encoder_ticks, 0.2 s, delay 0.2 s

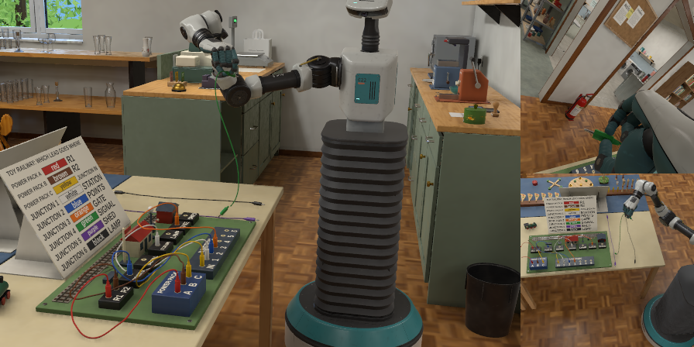R joints 64 59 86 102 -100 -28, 498 -414 1202, 24 32 -92, 57 72 40, 1, tips 18 35 106, 19 56 107, 6 45 63, -10 43 56, -22 42 50. Torso joints 294. Base. Camera 2356 42 1416, -95 -18 -26, -19 98 2
2778,2719,3022,3210,912,1731,1,18,35,106,19,56,107,6,45,63,-10,43,56,-22,42,50,294,0,0,2048

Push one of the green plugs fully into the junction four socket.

2808,2717,3073,3220,902,1803,0,19,42,102,20,48,103,6,45,63,-10,43,56,-22,42,51,294,0,0,2048
